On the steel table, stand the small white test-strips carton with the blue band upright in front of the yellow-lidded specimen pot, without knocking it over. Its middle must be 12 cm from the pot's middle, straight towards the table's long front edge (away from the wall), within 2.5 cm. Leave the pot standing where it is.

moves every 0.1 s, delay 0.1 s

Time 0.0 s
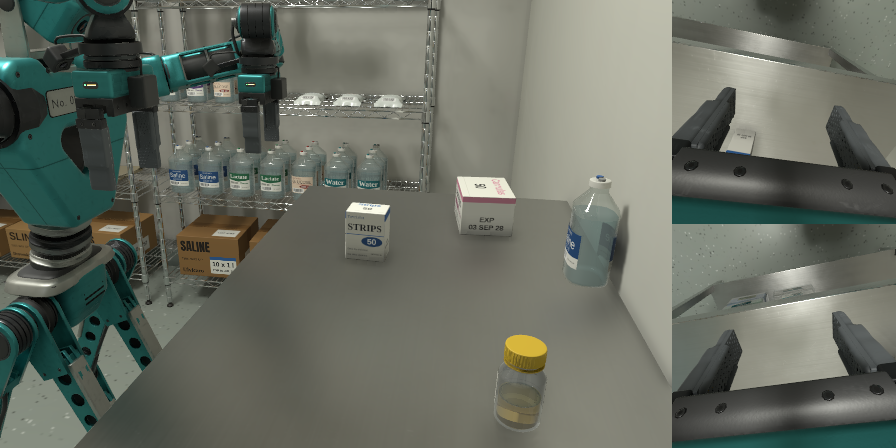C520 R440546422500600500520500598094e373478391 L470556509500600500520500598094e462518581

hold
R501504494500499497500 L500500502
R501511484499497493500 L500499504e498497504
R502518474499495489500 L500499506e496493508
R503522466499493485500 L500498509e495493510
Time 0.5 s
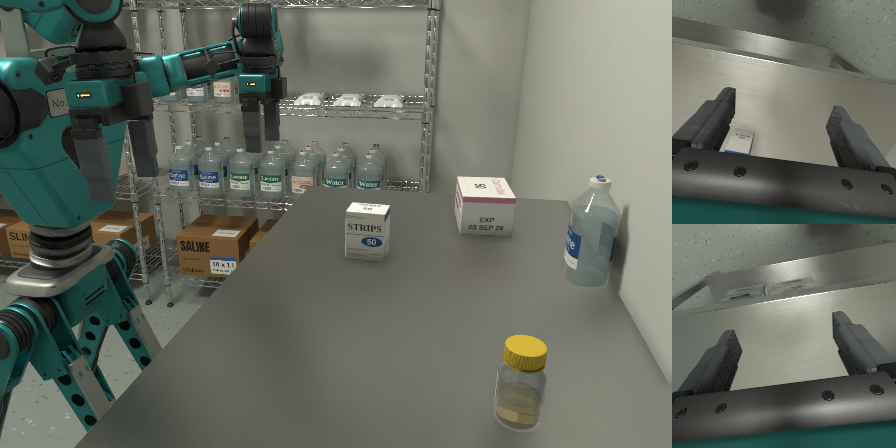C520 R440549417507600500517499599094e371481389 L470555511500600500520500598094e461517581

R503523465499493483500 L500498510e495495510
R503523466499493484500 L500499509e496498509
R505522469498494485500e471557480 L500499509
R510523475498494485500e476539491 L500499509
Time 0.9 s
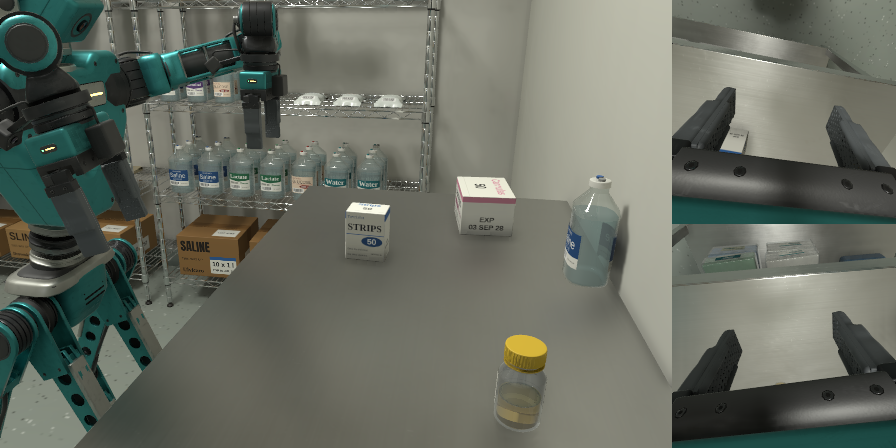C520 R442559402531595501506497600094e357501376 L470555515500600500520500598094e459515586

R514522482498494485500 L500498510
R524521497498496485500 L501498511
R532519512498498487500 L501499510
R529513518499499492500 L501500507
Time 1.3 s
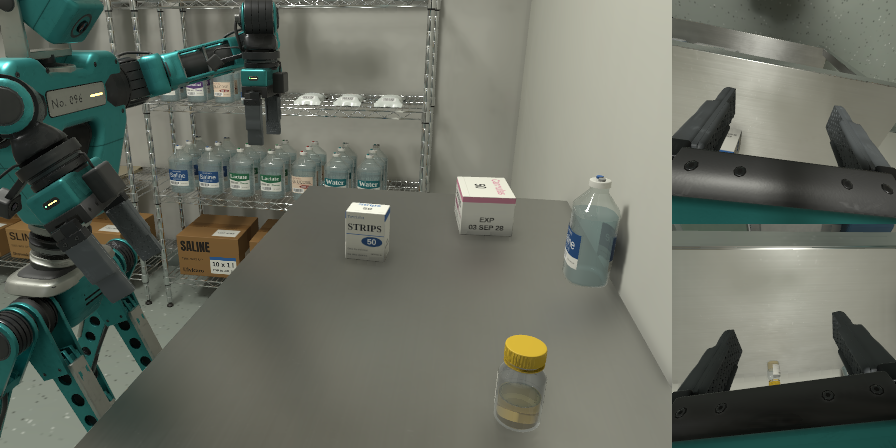C520 R451569398552586503497499600094e351514373 L470554519500600500520500598094e457516589

R520506517500501496500e530582494 L500499505
R515502516500503498500e532564502 L499499505
R516500519e535543505 L500499505
R519502524500502500500 L501500506
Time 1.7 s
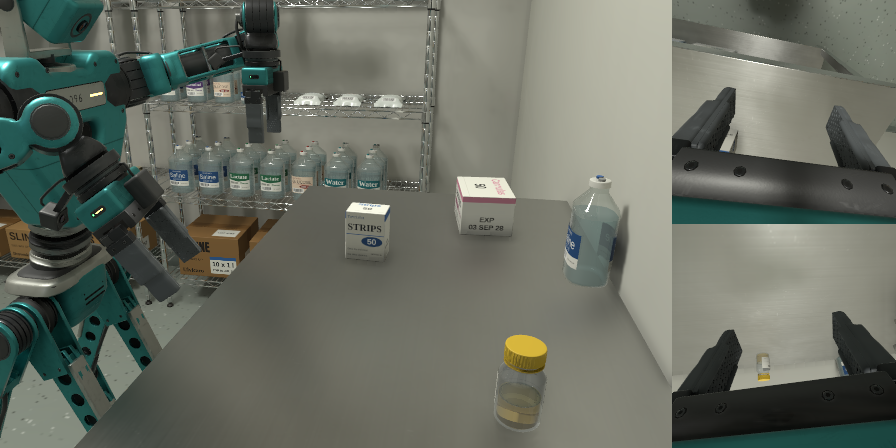C520 R459571406557582502499499600094e364544370 L469554522500600500520500598094e456516592

R526501533500503501500 L501499508
R531499542500504501500 L500498510
R532498546500504502500 L500499511
R531498546500504502500 L500499511
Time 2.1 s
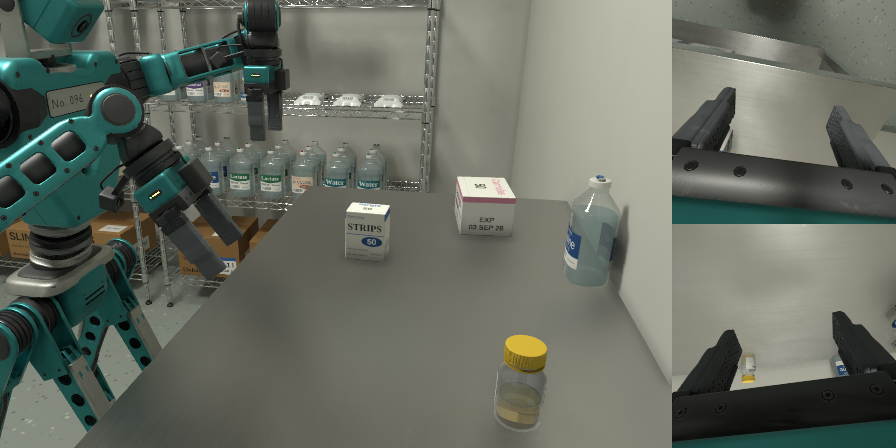C520 R469571419556583499503499600094e388560378 L470553525500600500520500598094e455516595

R531498546500504501500e556499530 L500498511
R531499546500505501500e550486527 L500498511
R530499545501505502500e546480528 L500499511
R530498545501504502500e542479530 L500499510
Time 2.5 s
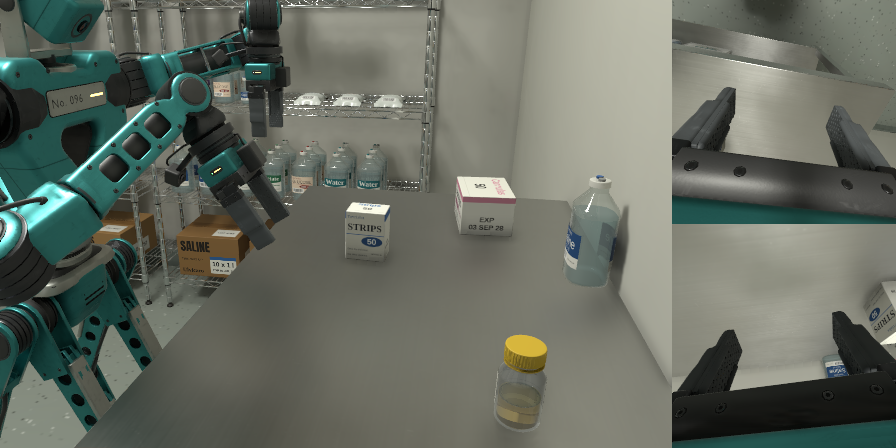C520 R484571442553585494511500599094e414560391 L470552530500600500520500598094e452517599

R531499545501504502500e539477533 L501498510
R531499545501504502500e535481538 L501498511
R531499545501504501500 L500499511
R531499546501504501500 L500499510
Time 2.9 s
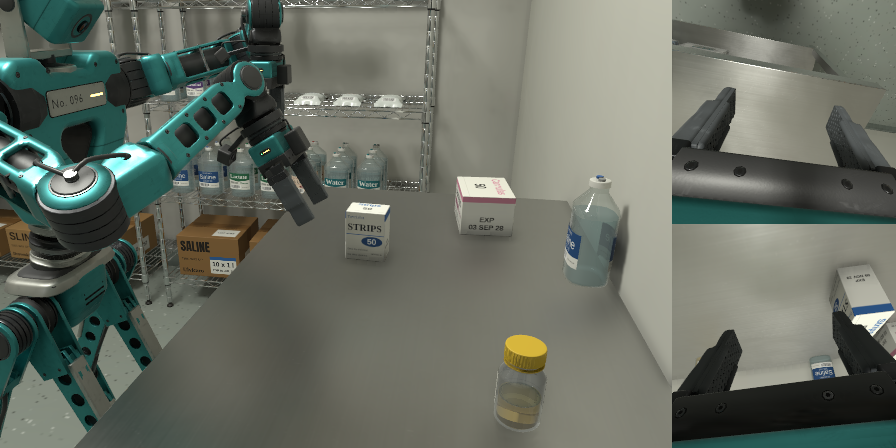C520 R496570459550586491517500599094e431550407 L470552534500600500520500598094e450518602

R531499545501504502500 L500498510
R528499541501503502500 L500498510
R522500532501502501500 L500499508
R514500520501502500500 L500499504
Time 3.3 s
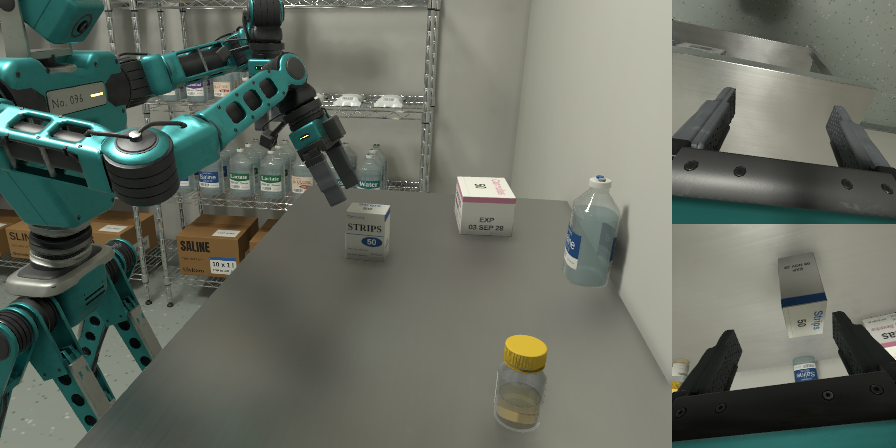C520 R510569481547587488524501597094e442544429 L470551539500600500520500598094e447518605

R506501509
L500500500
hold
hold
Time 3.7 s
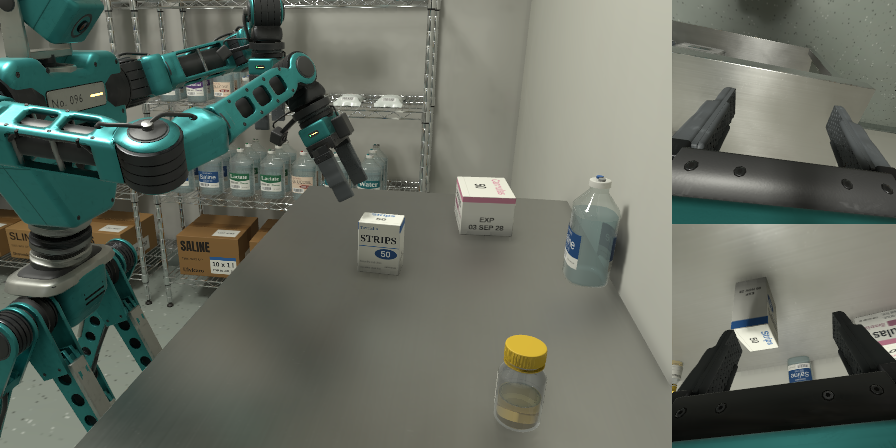C520 R512569484547587487525501597094e443542436 L470551540500600500520500598094e447519606

R501500500
R501500498501500500475 L500500500
R507503485
R514506469500501501500e497505487
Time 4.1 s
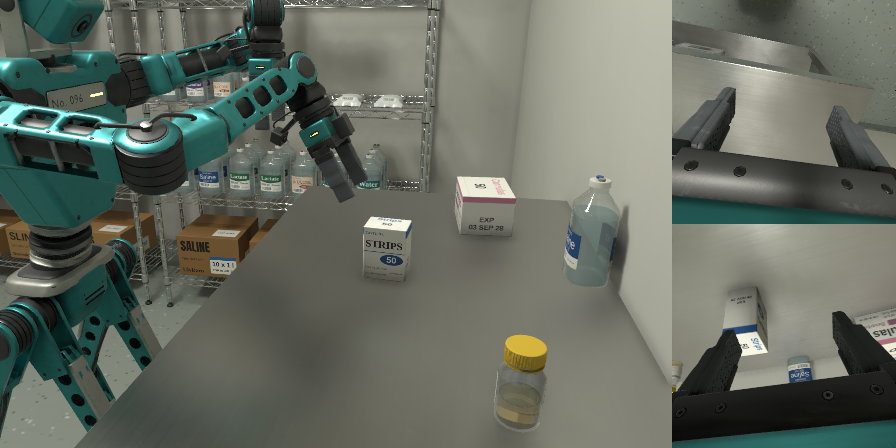C520 R513569483547588488525500597091e443542435 L470551540500600500520500598094e447519606

R515507466
R513507473501501500500
R512512483
R512520492
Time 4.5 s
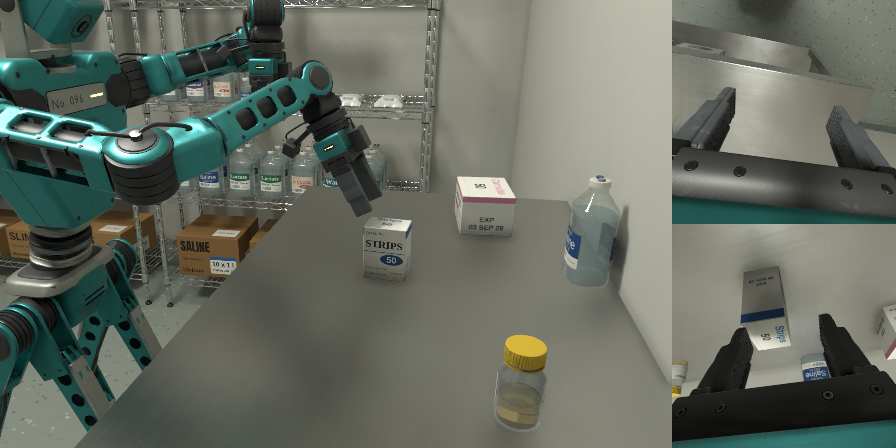C520 R519572470546588488527499596069e442544429 L470551540500600500520500598094e446519606

R513527495
R514532496
R515541495
R514548495
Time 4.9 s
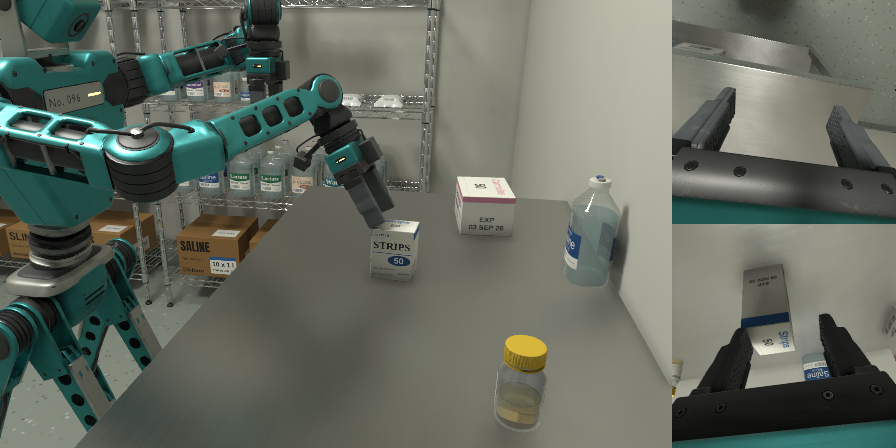C520 R524576469548587486526501596069e442544431 L469551540501600500520500598094e447518606

R504504499501500500500
hold
hold
hold
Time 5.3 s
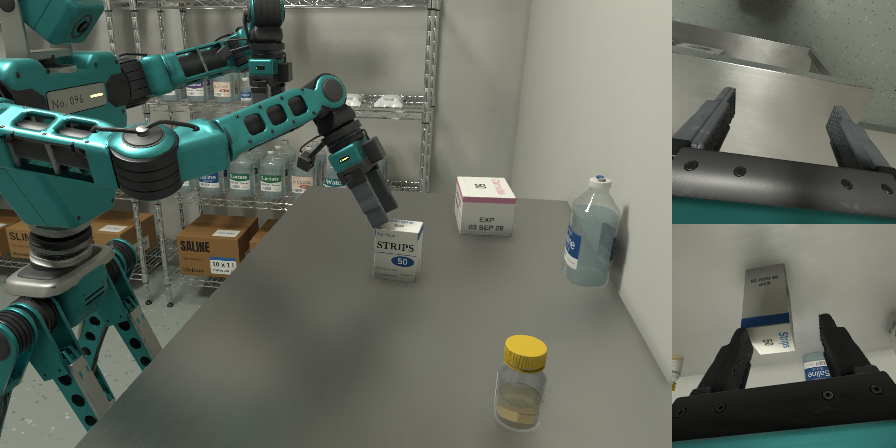C520 R525576469548586484527503596069e442543432 L470551540500600500520500598094e447519606

hold
R501504500
R500503500
R500502500
R500501500
